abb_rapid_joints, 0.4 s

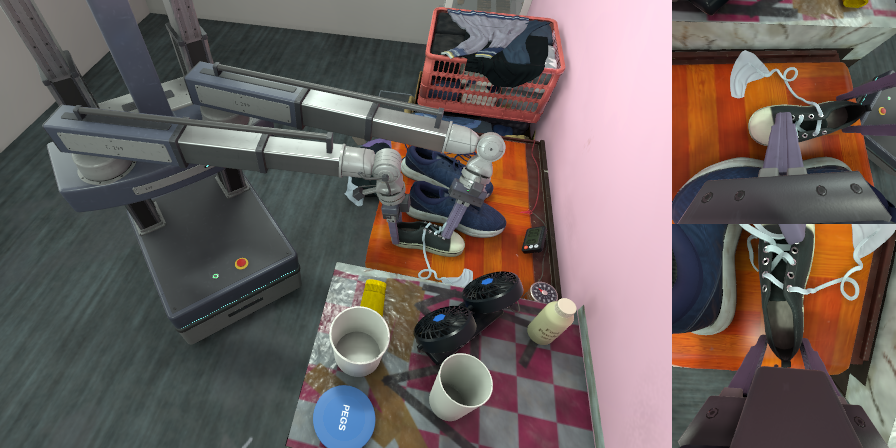R joints -49 177 155 -1 -78 5, 570 416 33, 15 15 -98, 69 -72 0, 48. L joints 39 160 159 31 -99 99, 658 505 63, 20 -49 -85, -73 -65 21, 0. Torso joints 356. Camera 1034 -57 912, -52 31 -80, 53 85 -1
T_ROB_R: MoveAbsJ [-48.7,176.9,155.3,-1.0,-77.8,4.9], vmax, fine, tool0;
T_ROB_R: g_MoveTo 48.0;
T_ROB_L: MoveAbsJ [38.9,160.5,159.4,30.9,-98.8,98.8], vmax, fine, tool0;
T_ROB_L: g_MoveTo 0.0;
Set_torso [356.5];

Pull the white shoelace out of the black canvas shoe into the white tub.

T_ROB_R: g_MoveTo 38.8;
T_ROB_L: MoveAbsJ [40.6,140.6,139.5,35.3,-90.3,94.9], vmax, fine, tool0;
